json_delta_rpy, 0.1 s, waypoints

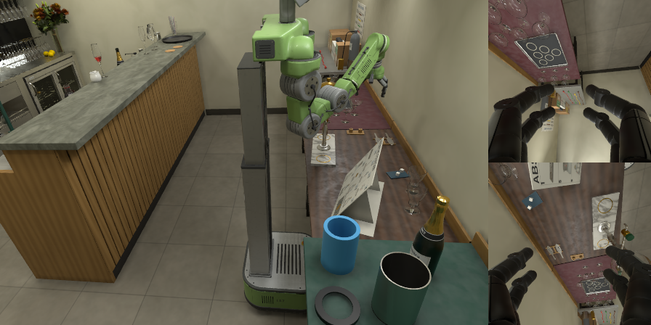R 420 195 464, 8 34 -94, -97 25 1, 99, tips 19 -58 147, 18 58 147, -18 58 147, -18 -58 147. L 59 820 527, 16 69 -71, -97 23 0, 42, tips 18 29 147, 18 -29 147, -18 -28 146, -18 28 146. Base. Camera 53 -1322 1022, -15 83 -53, 99 13 -7

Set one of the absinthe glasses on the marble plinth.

{"right": {"position": {"x": 55.9, "y": -71.0, "z": -36.0}, "rotation": {"roll": 2.2, "pitch": -0.7, "yaw": -11.7}, "thumb": {"thumb_x": 0.0, "thumb_y": -0.2, "thumb_z": 0.0}, "index": {"index_x": 0.0, "index_y": 0.6, "index_z": -0.1}, "middle": {"middle_x": 0.0, "middle_y": 0.6, "middle_z": -0.1}, "ring": {"ring_x": 0.0, "ring_y": -0.5, "ring_z": -0.1}}, "left": {"position": {"x": -0.4, "y": 0.4, "z": -0.3}, "rotation": {"roll": 0.3, "pitch": -0.2, "yaw": -0.3}, "grip": 0.33, "thumb": {"thumb_x": 0.0, "thumb_y": 0.2, "thumb_z": 0.0}, "index": {"index_x": 0.0, "index_y": -0.6, "index_z": 0.0}, "middle": {"middle_x": 0.0, "middle_y": -0.1, "middle_z": -0.1}, "ring": {"ring_x": 0.0, "ring_y": 0.1, "ring_z": -0.1}}, "base": {"forward": 0.0, "left": -0.1, "turn_left": 0.0}}
